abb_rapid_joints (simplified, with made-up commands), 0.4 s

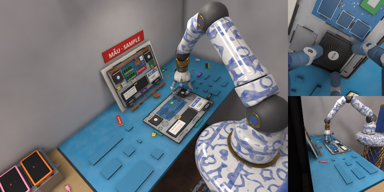R joints 24 50 -5 94 6 37 -32, 500 -235 36, -1 0 -100, 100 -1 -1, 52, tips 0 -31 146, 32 17 146, -31 17 146. Torso joints 579. Base. Camera 40 474 775, 56 -49 -67, -73 -67 -12
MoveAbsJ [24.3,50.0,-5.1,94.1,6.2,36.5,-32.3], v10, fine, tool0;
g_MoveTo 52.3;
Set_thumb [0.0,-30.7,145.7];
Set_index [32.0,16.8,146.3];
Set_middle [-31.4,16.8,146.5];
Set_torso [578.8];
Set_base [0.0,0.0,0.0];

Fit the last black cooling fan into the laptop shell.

MoveAbsJ [24.6,51.1,-4.8,94.1,6.5,35.0,-32.6], v20, fine, tool0;
g_MoveTo 35.9;
Set_thumb [0.0,-23.8,143.7];
Set_index [20.0,11.4,142.5];
Set_middle [-18.4,11.0,142.4];
